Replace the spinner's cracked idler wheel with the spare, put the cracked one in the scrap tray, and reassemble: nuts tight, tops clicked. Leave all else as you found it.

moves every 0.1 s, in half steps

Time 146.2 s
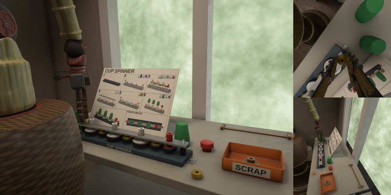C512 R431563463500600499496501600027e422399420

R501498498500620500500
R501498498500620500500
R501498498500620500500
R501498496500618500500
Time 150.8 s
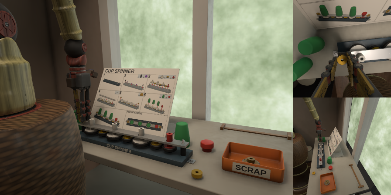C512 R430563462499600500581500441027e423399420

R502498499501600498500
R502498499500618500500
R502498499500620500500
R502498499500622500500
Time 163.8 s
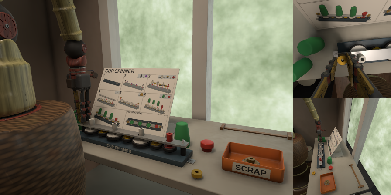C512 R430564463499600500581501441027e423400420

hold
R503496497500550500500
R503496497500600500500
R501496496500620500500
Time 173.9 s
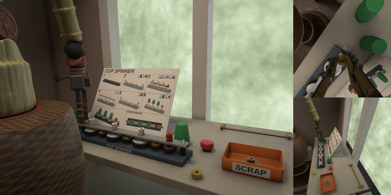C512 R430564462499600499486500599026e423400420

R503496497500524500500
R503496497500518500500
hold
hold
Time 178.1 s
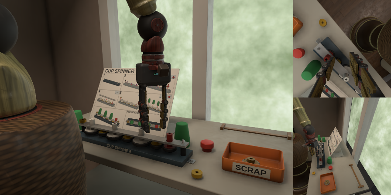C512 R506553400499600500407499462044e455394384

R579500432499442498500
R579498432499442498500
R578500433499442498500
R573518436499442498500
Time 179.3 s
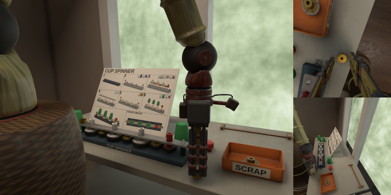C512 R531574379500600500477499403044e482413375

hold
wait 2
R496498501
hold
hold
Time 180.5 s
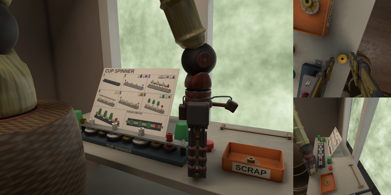C512 R531576380500600499477499403044e483414375

R499508498501500498477
R501504498
hold
R498498499500500500500
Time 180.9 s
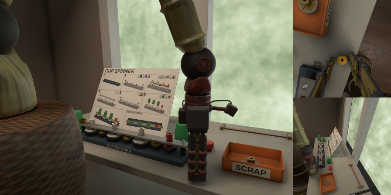C512 R531578379500600500477500403042e484415375

hold
R498496499
hold
hold
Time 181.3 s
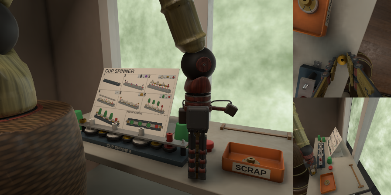C512 R531578380500600500477500403028e484415375

R498496499500500500492
hold
hold
R498478499
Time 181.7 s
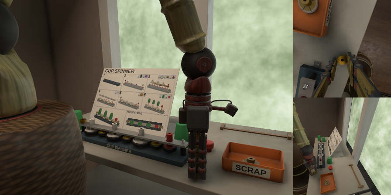C512 R531578380500600500477499403027e484415375

R498456499
R499430498500496500500
R496414501500492500500
R495406509502490501500
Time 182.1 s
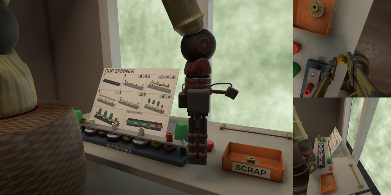C512 R531565380501600500479500402027e476406375

R493412523501490502500
R488438553499490502500
R483468578500490500500
R478494589500490500500
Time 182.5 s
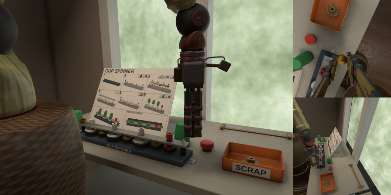C512 R528552390500600499487499401027e467399379

R479506586502492501500
R483524556502494501500
R491536524502494501500
R496532505
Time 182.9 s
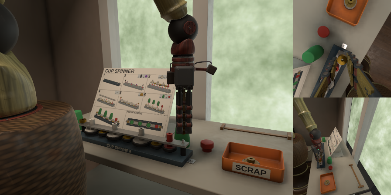C512 R526556403500600499492499400027e469402386

R498520499
hold
R496498501
hold
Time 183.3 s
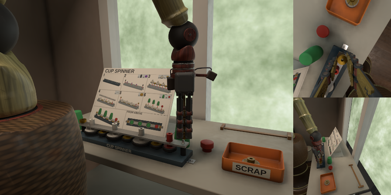C512 R525559403500600500492500400027e471403387

hold
hold
R499498498
R499500498
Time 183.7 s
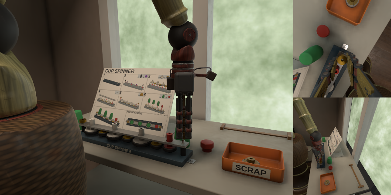C512 R525560403500600500492500400027e471403387

R498502499
R498504499
R498506499
R498506499
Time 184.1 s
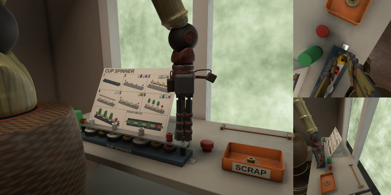C512 R526561403500600500492500400027e472404387

R498506499
R498506499
R498506499
R499508498
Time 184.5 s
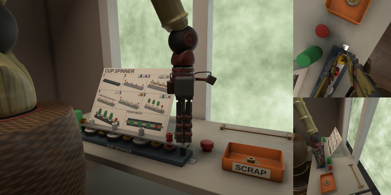C512 R525563403500600500492500400027e473405387

R498496499
hold
hold
hold
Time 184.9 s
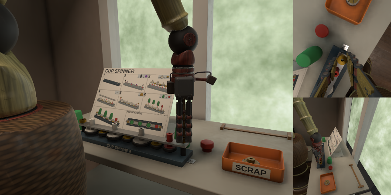C512 R525563403500600500492500400027e473405387

hold
hold
R499498498500550500500
R499498498500600500500
R499498498501618498500
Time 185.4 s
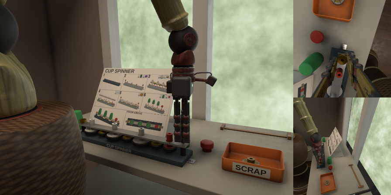C512 R526563403500600500458500409027e473405387

R498498499500618500500
R498498499500618500500
R498498499500620500500
R498498499500620500500
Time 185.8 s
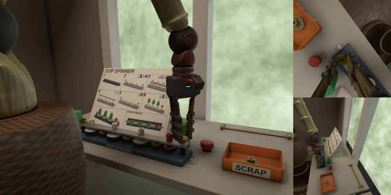C512 R526563403500600500403500476027e473405387

R496498499500620500500
R496498499500620500500
R496498499500620500500
R496498499500618500500
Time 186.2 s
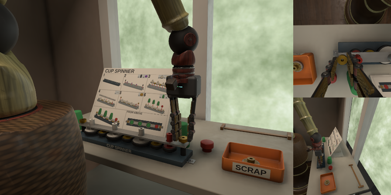C512 R526563403500600500421500561027e473405387

R496498499500618500500
R496498501500620500500
R498498501500620500500
R498498501500620500500
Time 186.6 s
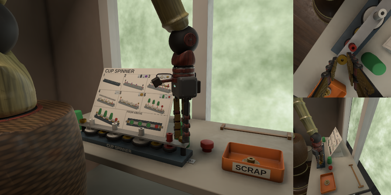C512 R526563403500600500497500600027e473405387

R498498501500620500500
R498498501500618500500
R498498501500618500500
R498498501500620500500
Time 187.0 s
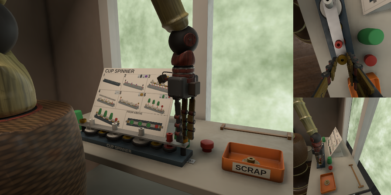C512 R525563403500600500576500565027e473405387

R499498502500620500500
R499498502500620500500
R499498502500620500500
R499498502500618500500
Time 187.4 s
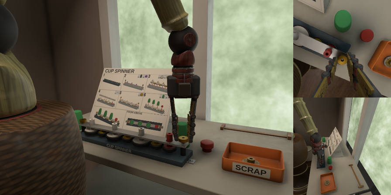C512 R525563403500600500598500481027e473405387

R500498500500610500510
R500498500501570498509
R500498500501526498500
hold
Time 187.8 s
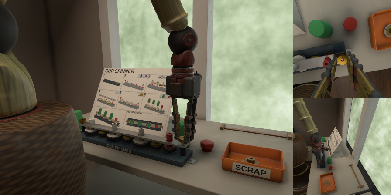C512 R525563403500600500575500434027e473405387

hold
hold
R496496499500492500500
R499494498502450501500
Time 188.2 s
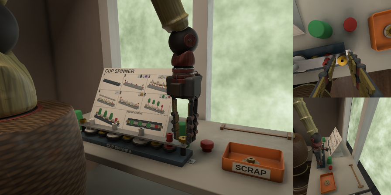C512 R526563403500600500576500435036e473405387

R501496496502406501500
R501496496500386500500
R498498499501382498500
R496496499501380498500
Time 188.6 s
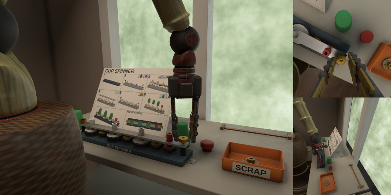C512 R526563403500600500600500508036e473405387

R496496499500380500500
R498496499500380500500
R498498499500382500500
R497498497500382500500
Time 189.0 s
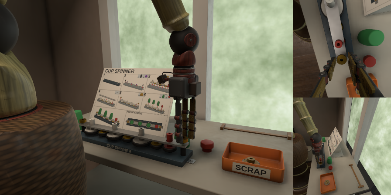C512 R526563403500600500557500582036e473406387

R499496498500382500500
R498496499501380498500
R498496499501380498500
R496498499500382500500
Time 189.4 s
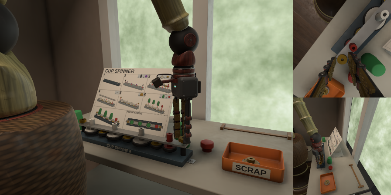C512 R526563403500600500471500596036e473405387

R498496499500382500500
R498496499500382500500
R499496498500382500500
R496498499501380498500
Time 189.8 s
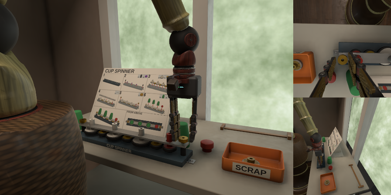C512 R526563403500600500408500538036e473405387

R498498499501380498500
R498496499500382500500
R498496499500382500500
R498496499501380498500
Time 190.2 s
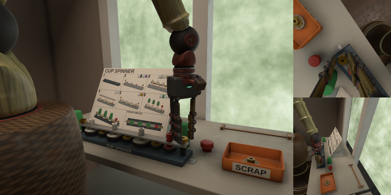C512 R526563403500600500412500452036e473406387

R496496499501380498500
R496496499500382500500
R494498500500390500488
R496498501500430500500
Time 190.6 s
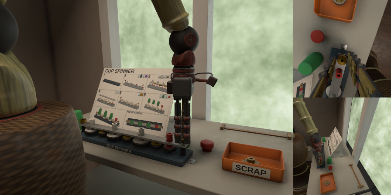C512 R526563403500600500480500402036e473405387

hold
hold
R499496498501500498500
hold
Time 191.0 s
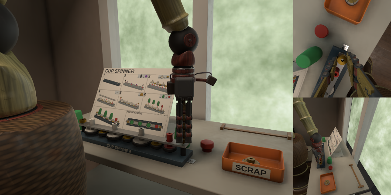C512 R526563403500600500491500400028e473405387

hold
R498496499500500500495
hold
hold
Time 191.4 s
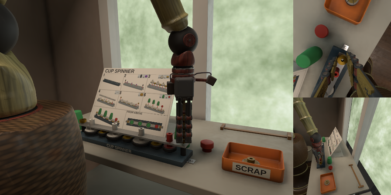C512 R526563403500600500491500400027e473405387

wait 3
R499494498
hold
hold
R498494499500550500500
R498494499500600500500
R498494499500618500500
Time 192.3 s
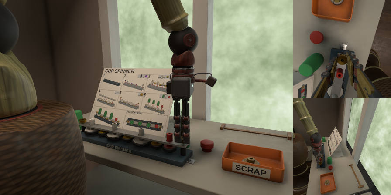C512 R526563403500600500456500410027e473405387

R496494499500618500500
R496494499500620500500
R496494499500620500500
R496494499500620500500
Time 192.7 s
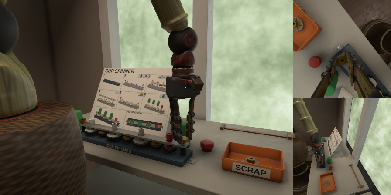C512 R526563403500600500403500477027e473405387

R496494499502620501500
R496494499502618501500
R496494499500618500500
R496494501500620500500
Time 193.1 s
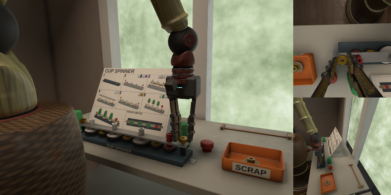C512 R526563403500600500421501561027e473405387

R496494501502620501500
R496494501502620501500
R498494501502620501500
R498494501502618501500
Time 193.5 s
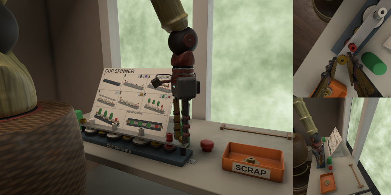C512 R526563403500600499499501600027e473405387

R498494501502618501500
R498494501502620501500
R498494501502620501500
R498494501500620500500
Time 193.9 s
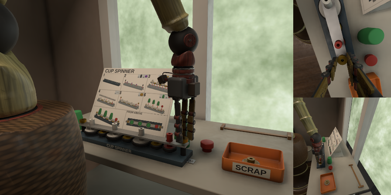C512 R525563403500600500577501564027e473405387

R498494501500620500500
R498494501501620498500
R498494499501620498500
R500494500502618501500
